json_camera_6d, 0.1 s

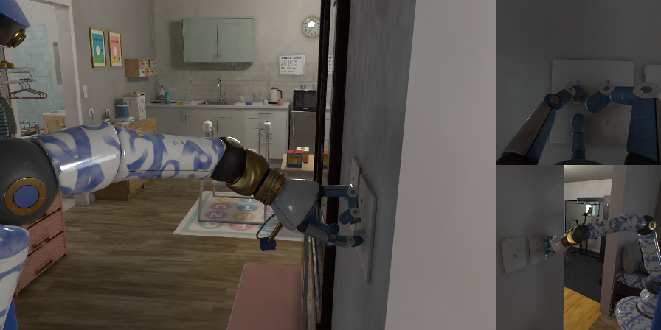R 176 120 693, 86 52 1, 35 -60 72, 10, tips 0 0 147, 17 10 108, -16 10 108. Camera 1596, 0 -97 -24
{"arm": {"position": [0.176, 0.120, 0.693], "rotation": [-0.379, 0.610, 0.695, 0.351, -0.600, 0.718], "gripper": 0.010, "thumb": [0.000, 0.000, 0.147], "index": [0.017, 0.010, 0.108], "middle": [-0.016, 0.010, 0.108]}}

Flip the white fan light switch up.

{"arm": {"position": [0.176, 0.107, 0.689], "rotation": [-0.378, 0.611, 0.696, 0.350, -0.602, 0.718], "gripper": 0.009, "thumb": [0.000, 0.000, 0.147], "index": [0.017, 0.010, 0.108], "middle": [-0.016, 0.010, 0.108]}}
